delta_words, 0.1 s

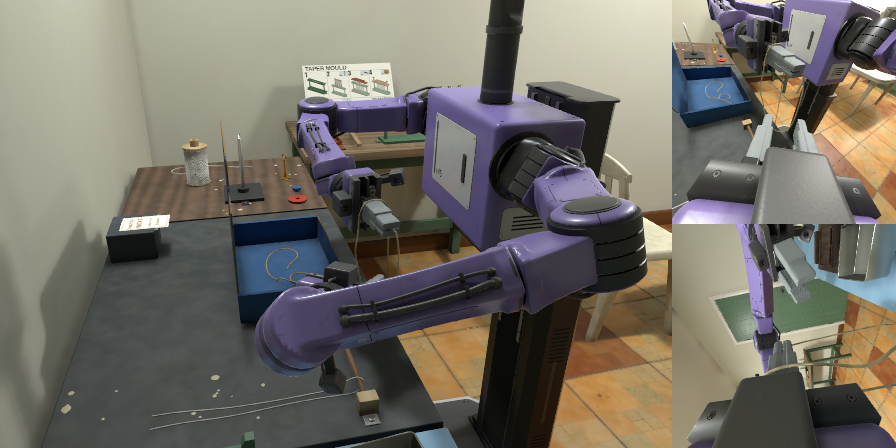R 78 339 730, 38 6 -92, -2 100 5, 0. L 36 385 639, 36 26 89, 93 0 -38, 32. Base. Camera 626, 0 42 91, 100 0 0

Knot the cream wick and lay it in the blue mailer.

R close 1 L right 2 down 4 away 20 cw 1 close 5 B500500500
